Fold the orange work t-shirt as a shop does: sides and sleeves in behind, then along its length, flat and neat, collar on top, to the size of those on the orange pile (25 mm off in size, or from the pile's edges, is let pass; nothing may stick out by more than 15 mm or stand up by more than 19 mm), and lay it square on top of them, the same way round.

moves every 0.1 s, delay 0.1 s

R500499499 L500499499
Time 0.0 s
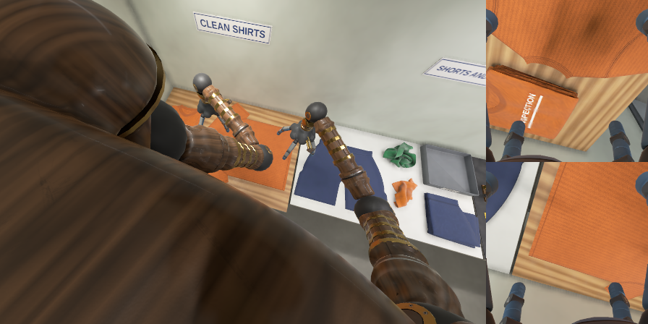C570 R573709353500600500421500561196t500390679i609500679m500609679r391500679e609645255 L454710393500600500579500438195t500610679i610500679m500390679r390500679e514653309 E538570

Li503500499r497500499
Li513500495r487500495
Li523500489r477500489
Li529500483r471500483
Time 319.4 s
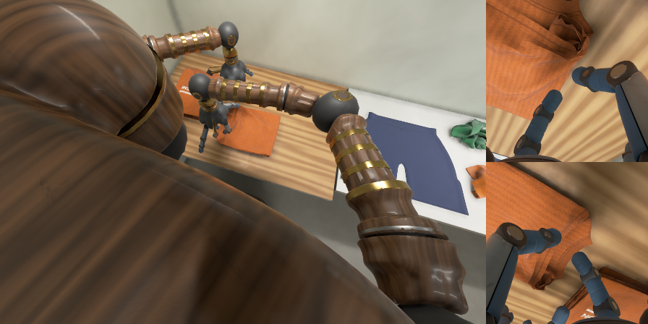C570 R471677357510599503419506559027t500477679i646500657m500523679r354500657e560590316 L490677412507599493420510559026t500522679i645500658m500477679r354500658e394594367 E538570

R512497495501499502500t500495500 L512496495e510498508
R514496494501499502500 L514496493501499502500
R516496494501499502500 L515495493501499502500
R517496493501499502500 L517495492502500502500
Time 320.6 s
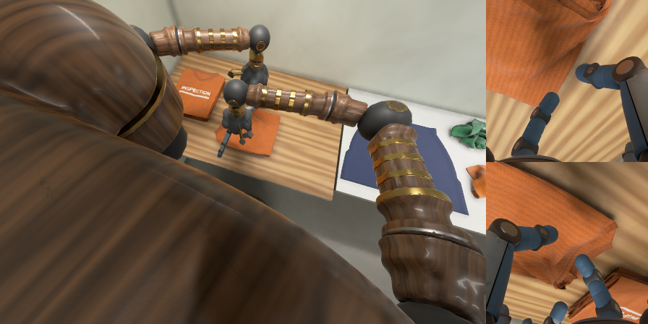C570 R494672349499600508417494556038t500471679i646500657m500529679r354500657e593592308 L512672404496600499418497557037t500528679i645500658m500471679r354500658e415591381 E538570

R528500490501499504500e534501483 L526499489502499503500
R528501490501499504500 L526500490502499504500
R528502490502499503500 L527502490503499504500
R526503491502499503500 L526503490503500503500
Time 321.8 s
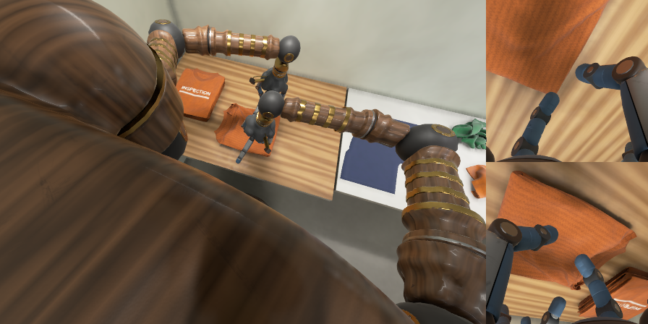C570 R512674343489599513417484553038t500471679i646500657m500529679r354500657e616595294 L530673398487599506417486554037t500528679i645500658m500471679r354500658e436592388 E538570

L501499498
hold
hold
hold
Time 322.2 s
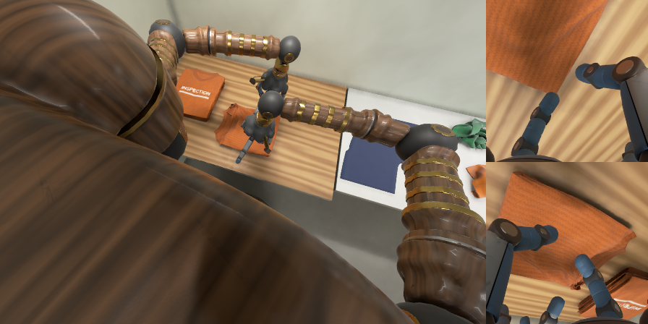C570 R512674343489599513417484553038t500471679i646500657m500529679r354500657e616595294 L531673398487599506417486554037t500528679i645500658m500471679r354500658e437592388 E538570

R512503495501499502500 L511502495501500502500
R523506492502499503500e525504479 L522506491502499503500e532500505
R528508491502499504500e528504475 L528508489502499504500
R527509492502499504500 L526508491503499504500
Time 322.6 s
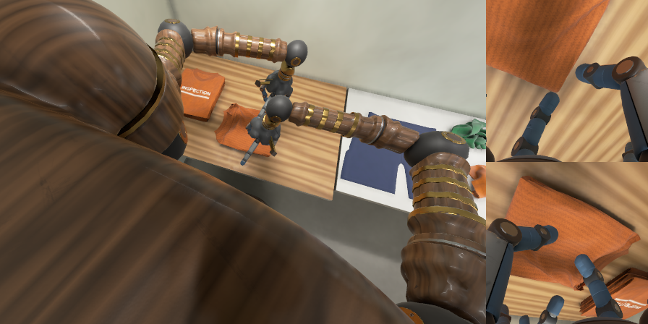C570 R519676342486598514417480552038t500471679i646500657m500529679r354500657e621596289 L537675396484598507417483553037t500528679i645500658m500471679r354500658e443592389 E538570

R524510492501499504500 L522509491503499503500
R521509493501499503500 L520509492502500503500
R519509493501499503500 L519509493502500503500
R519509493502499503500 L519508493502499503500
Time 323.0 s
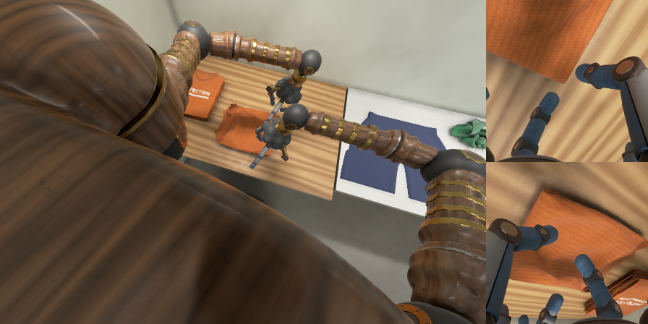C570 R528680339480597516417475550038t500471679i646500657m500529679r354500657e631599278 L546680393478597510418476552037t500528679i645500658m500471679r354500658e457594390 E538570

R519509493 L518508493502499502500
R517508494501500502500 L516507493502500502500
R515507495501500503500e511501483 L513507494502500502500
R513506495501499502500 L512506495502500501500
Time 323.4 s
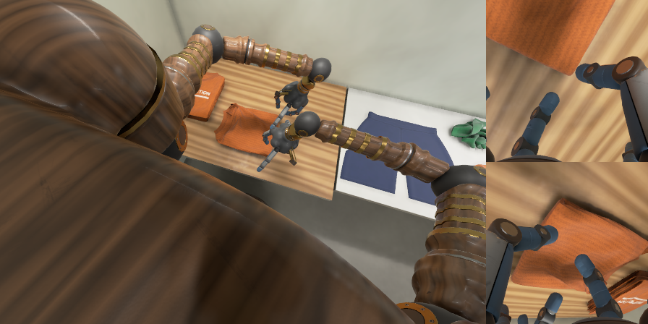C570 R535684337476595518418470549038t500471679i646500657m500529679r354500657e637602268 L553683391474596512419472551037t500528679i645500658m500471679r354500658e468596388 E538570

R511505496501499501500 L511505496502500501500
R508504497501500501500 L508504496501500501500
R504502498 L505502497
R501500498
